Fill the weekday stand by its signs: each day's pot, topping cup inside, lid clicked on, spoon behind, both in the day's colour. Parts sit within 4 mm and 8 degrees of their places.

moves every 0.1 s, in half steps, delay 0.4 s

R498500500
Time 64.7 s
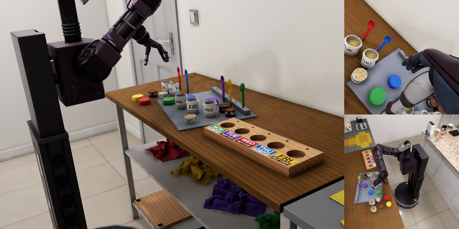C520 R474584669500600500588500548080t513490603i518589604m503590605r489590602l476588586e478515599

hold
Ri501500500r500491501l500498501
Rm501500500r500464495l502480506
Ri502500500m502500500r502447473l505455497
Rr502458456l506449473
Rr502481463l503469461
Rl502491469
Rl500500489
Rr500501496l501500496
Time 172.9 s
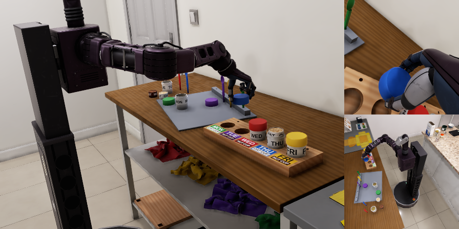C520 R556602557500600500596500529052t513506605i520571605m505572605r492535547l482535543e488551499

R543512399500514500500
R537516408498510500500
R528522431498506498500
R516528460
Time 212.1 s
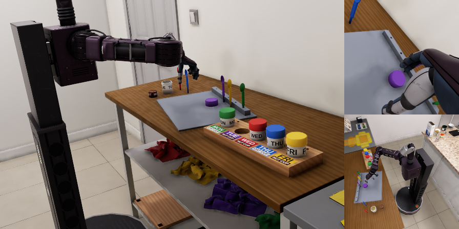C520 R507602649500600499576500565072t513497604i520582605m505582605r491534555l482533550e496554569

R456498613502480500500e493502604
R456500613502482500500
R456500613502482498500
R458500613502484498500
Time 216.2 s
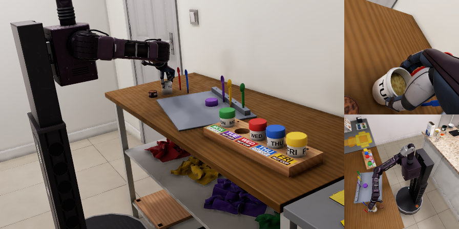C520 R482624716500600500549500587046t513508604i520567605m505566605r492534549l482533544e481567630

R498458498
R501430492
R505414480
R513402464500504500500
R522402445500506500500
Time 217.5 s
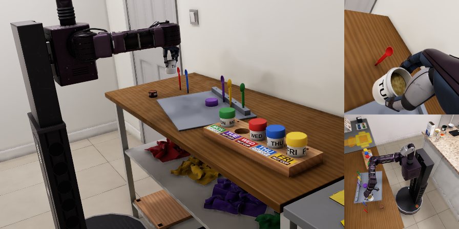C520 R493592691501600501559499580046t513508604i520567605m505566605r492535548l482534543e495546606

R544496387498528500500e494476400
R546498389498528500500e487478403
R544498389500530500500e483492405
R544498389500532500500e479504404
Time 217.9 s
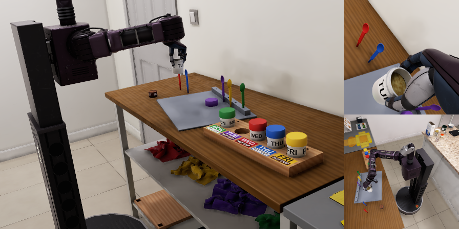C520 R502588669501600501572498569046t513508604i520567605m505566605r492535548l482534543e497539585

R544500389500532500500e474508410
R544500389498530500500e470512413
R544498389498530498500e465512416
R544498391498532498500e463510422
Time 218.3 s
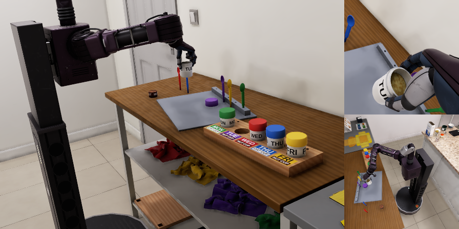C520 R513588644501600501586498551046t513508604i520567605m505566605r492535548l482534543e494537566

R544498389498532498500
R544498389500532500500
R546498387500530500500
R544498389498528500500
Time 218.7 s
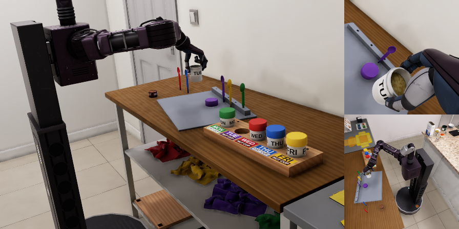C520 R522588622502600500595498532046t513508604i520567605m505566605r492535548l482534543e488539549

R544500389498528498500
R544498391498528498500
R546498391498526498500
R546498389498524500500
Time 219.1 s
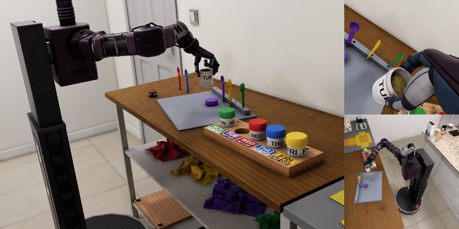C520 R530588602502600500599498514046t513508604i520567605m505566605r492535548l482534543e479543536

R544500389500522500500
R544500391500520498500
R546502391498518498500
R543514397498516498500
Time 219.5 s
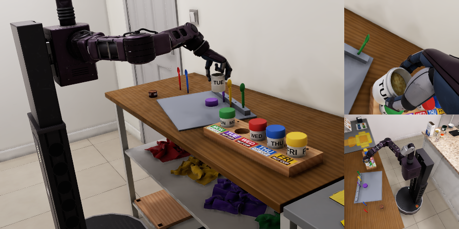C520 R540588580503600499600497496046t513508604i520567605m505566605r492535548l482534543e472545528

R534550418498512500500
R522582445
R510598471
R504592488
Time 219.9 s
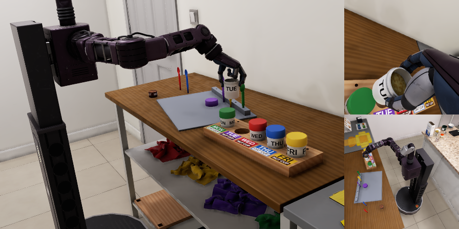C520 R549590559503600499599497484046t513508604i520567605m505566605r492535548l482534543e468547525

R500572498
R498550500
R498526502
Rt502516499m500492498r500501499l500501499
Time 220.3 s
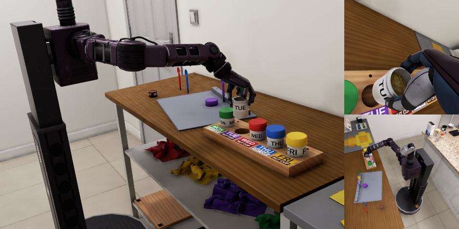C520 R552607550503600498598497481046t513508604i520567605m505566605r492535548l482534543e469549525

hold
hold
hold
hold
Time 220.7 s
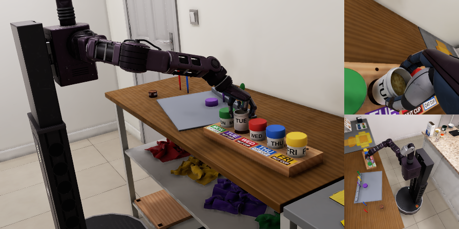C520 R552614550503600498598497481046t513508604i520567605m505566605r492535547l482534543e470551526

R499496504
hold
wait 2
R500508502
R500516502
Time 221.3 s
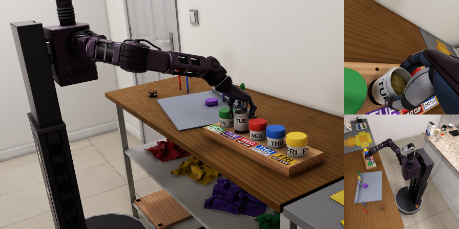C520 R553614550503600498598497481046t514508604i520567605m505566605r492536547l482535542e470551526

R498524502498500500500
R498526502t500515498
R498524502
R498518502e509500505
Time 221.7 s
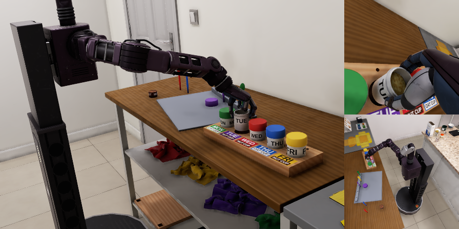C520 R553616550503600498598497481046t514508604i520567605m505566605r492536547l482535542e470551527

R498512502e507496505
R500508502
hold
hold
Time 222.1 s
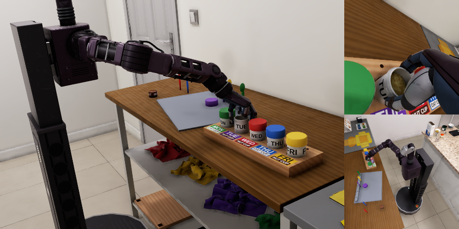C520 R553620550503600497598497481046t513508604i520567605m505566605r492536547l482535542e472552528

hold
R498500502t500512500i500494500m500494499
Rt500504500i500498500m500498500
Rt500499500i500501500m500501500
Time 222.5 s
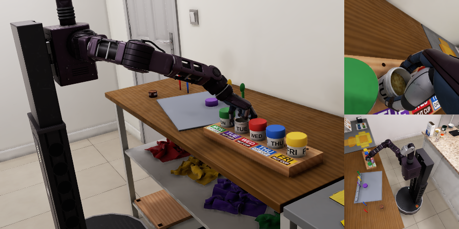C520 R553622550503600498598497481046t513507604i520567605m505566605r492536547l482535542e472551528

R498496502t500497500i500503500m500503500
R498486502t500496500i500505500m500505500
R498472502t500491500i500511500m500513500r500500503l500499503
R495452505t500493500m500510500r500499503
R492436513t500498500r500498506l501498505
R476430539500496500500i500501500r500500503l500499502
R460436567500490500500r500500503l500500501
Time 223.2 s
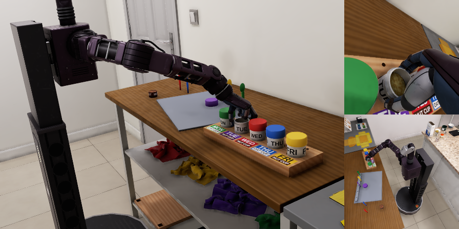C520 R553620550503600497598497481055t513503604i520571605m505571605r492536547l482535542e472551528

R449454590500484500500l500500501
R443472601500480500500r500500502
R441490605500478502500
R440498607502476502500l500500501
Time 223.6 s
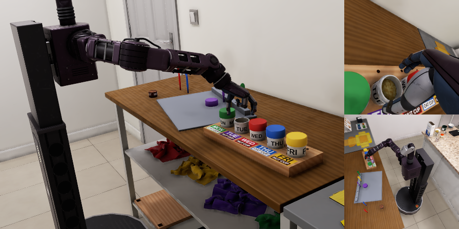C520 R550608555503600498598496483067t513499604i520579605m506579605r492535552l482533547e469549525

R441500605502474502500r500499501l500500501
R438500606500470502500r500499501l501500502
R439500604500468502500
R441498605502468502500
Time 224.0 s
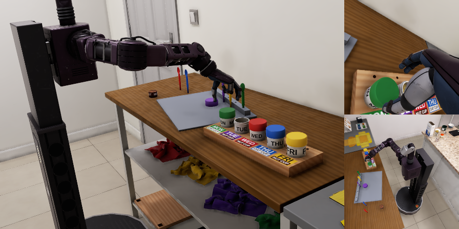C520 R539603574503600498600496496067t513499604i520579605m506579605r492535554l482533548e470549526

R440498607502466500500
R441500603500466500500
R441500605500466502500
R441500605502466502500
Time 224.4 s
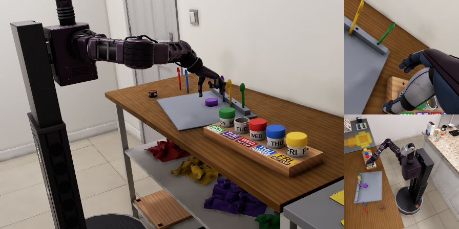C520 R527603595503600499599497516067t513499604i520579605m506579605r492534555l482533550e475549531

R441500605502464502500
R441500605500464502500
R441498605500464502500
R441498605500464500500
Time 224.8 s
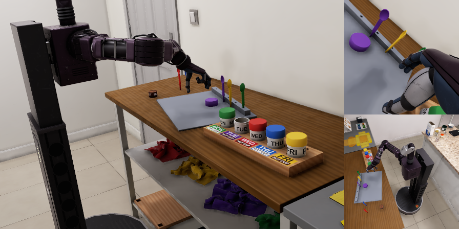C520 R515603615503600499592498538067t513499604i520579605m506579605r492534555l483533550e484549541

R439498604502464500500
R439500604502464500500
R439500604500466502500
R441500603500468502500
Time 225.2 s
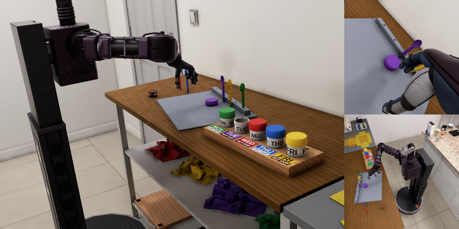C520 R504603636502600500580499560067t513499604i520579605m506579605r492534555l483533550e492550556

R441500603500470502500
R439502602502470500500
R439506602500470500500
R439510602500472500500
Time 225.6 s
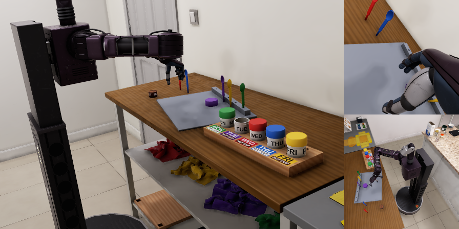C520 R492604656501600500564499577067t513499604i520579605m506579605r492534555l483533550e497551576

R441514603500476500500
R441522603502478500500e476460614
R442532599502480500500
R447542591500482500500
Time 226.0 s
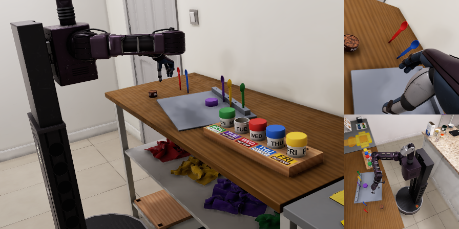C520 R480604676500600500546500589067t513499604i520579605m506579605r492534555l483533550e497553596

R455556574
R470564552502496500500
R484558528
R493546509
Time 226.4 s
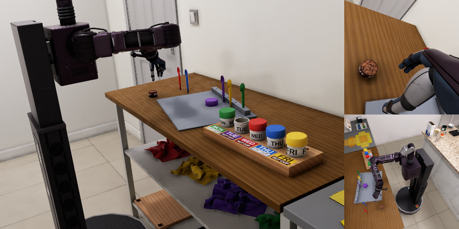C520 R469610696500600500533500595067t513499604i520579605m506579605r492534555l483533550e491550618

R496526501
hold
hold
hold
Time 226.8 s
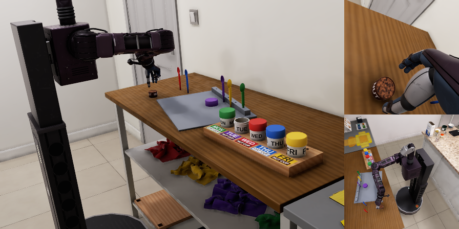C520 R464621706500600500529500596067t513499604i520579605m506579605r492534555l483533550e486558625

hold
hold
R498500498
hold
hold
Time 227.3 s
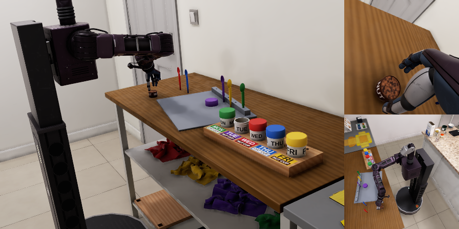C520 R463623706500600500529500596067t513499604i520579605m506579605r492534555l483533550e486559625

hold
R498508500t500506500i500495500m500495500
R498516502
R498520502t499506500i500496500m500495500
R498518502t499506500i500495500m500495500
R498516500i500495500m500495500
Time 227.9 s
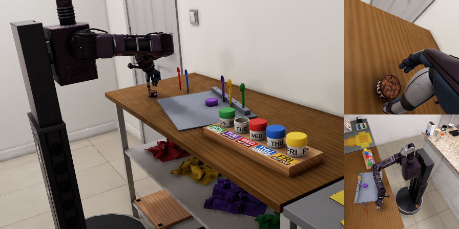C520 R463624705500600500529500596064t513501604i520577605m506578605r492534555l483533550e486560625

R498514500t500505500i500495500m500495500
R498512500t500505500i500495500m500495500
R498510502t500505500i500495500m500495500
Rt500504500i500495500m500495500
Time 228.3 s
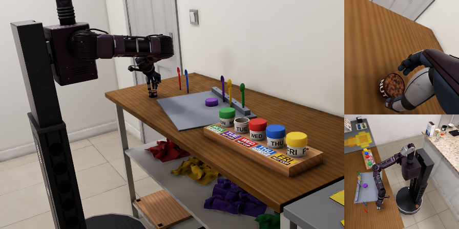C520 R463628706500600500530500596050t512508604i520571605m505571605r492534555l483533550e485562625

Rt500499500i500495500m500495500
Rt500502500i500499500m500499500
Rt501508499i499498499m500498499r500500499l500500499
Rt501514498i499497499m500496498r500500497l500500498
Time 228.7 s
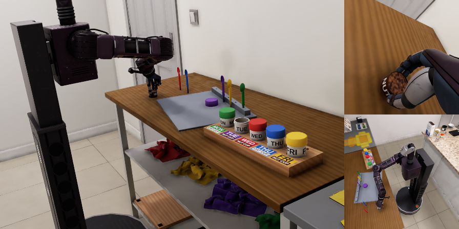C520 R463630706500600500529500596040t512512604i520565606m505565606r492534555l483533550e485564625

Ri499495499
R498500500t501512498i500493499m500493498l500500498
Rm500493499r500500498l500500498
Rr500500498
Rr500500498l501500498
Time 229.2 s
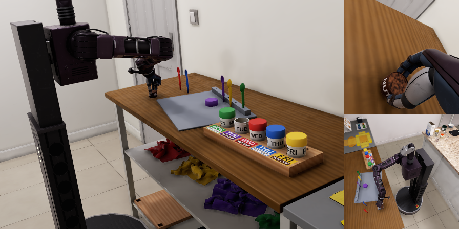C520 R463630706500600500529500596038t513514604i520565605m505565605r492534553l482533548e485564625

hold
R498490500r500500498l500500498
R498472498
R501446494
R506422485r499501499l500501499
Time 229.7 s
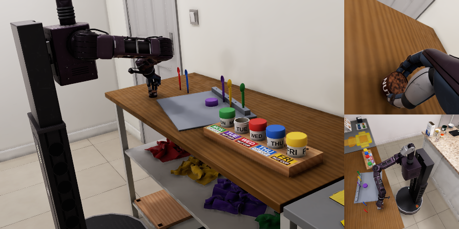C520 R463630706500600500529500596038t513514604i520564605m506564605r492533550l483533546e485564625

R517410468498502500500
R528408447498506500500
R539418427500510500500
R547434412500512500500r500501499l500501499
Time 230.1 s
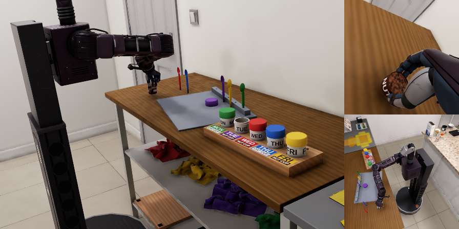C520 R464621704500600500530500596038t513514604i520564605m506564605r492534549l482533544e487557624

R555450401500516500500
R557464399500518500500
R557474395498520500500
R558482393498522500500
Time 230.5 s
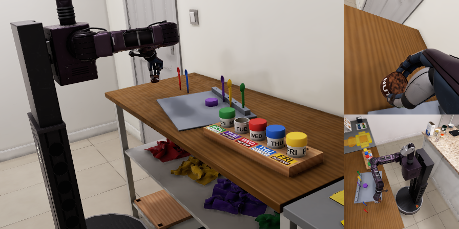C520 R471604691500600501535499594038t513514604i520564605m506564605r491535548l482534543e494546610

R558490393498524500500
R560494393500524500500
R560498393500526500500
R558498393498526500500e475498391
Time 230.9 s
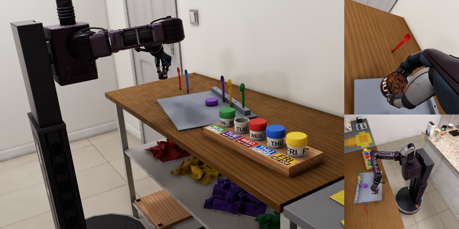C520 R483599671500600501547499588038t513514604i520564605m506564605r492535547l482535543e498542588

R558500391498528500500e467498392
R557500395498528500500
R560500393500528500500
R560498393500528500500
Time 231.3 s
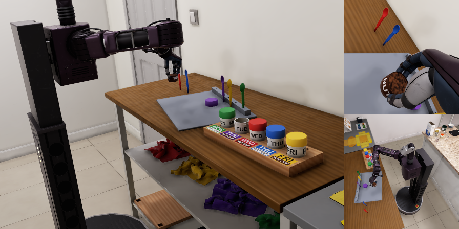C520 R496598649500600501562499579038t513514604i520564605m506564605r492535547l482535543e495542565

R557498395498528500500
R559498395498530500500
R560500393498530500500
R560500393500528500500
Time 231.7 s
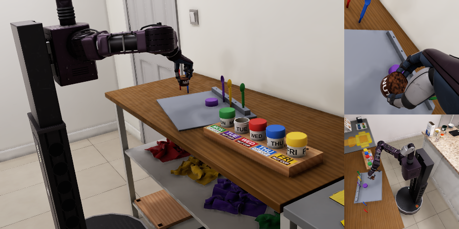C520 R508598628500600501575499566038t513514604i520564605m506564605r492535547l482535543e486544545

R560500393498526500500
R559500395498526500500
R559500395498526498500
R560500393500524498500
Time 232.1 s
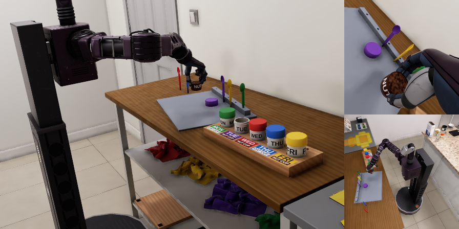C520 R520598607500600501587500549038t513514604i520564605m506564605r492535547l482535543e476546532

R558504393500522500500
R560504393500522500500
R560508393498520498500
R559512395498518498500
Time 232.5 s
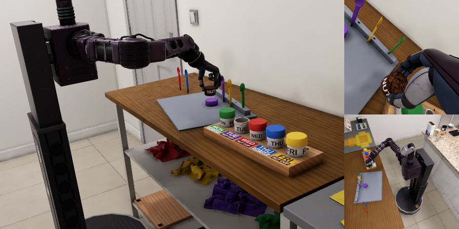C520 R532598586500600500594500534038t513514604i520564605m506564605r492535547l482535543e468548525

R556520401498514500500
R549526414498510500500
R535532438498506498500
R519536466
